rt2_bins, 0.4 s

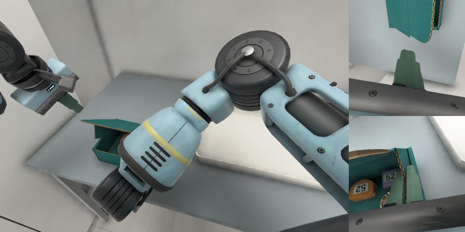R 468 -27 967, 79 -42 -45, -50 -87 -5, 3. L 545 178 1087, 34 -16 -93, -67 65 -36, 0. Base. Head -11 44. Camera 171 -16 1366, 71 -14 -69, -20 -98 0

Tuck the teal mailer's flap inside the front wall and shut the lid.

0 128 128 128 128 128 128 247 112 85 127 131 162 176 255 128 128 128 128 128
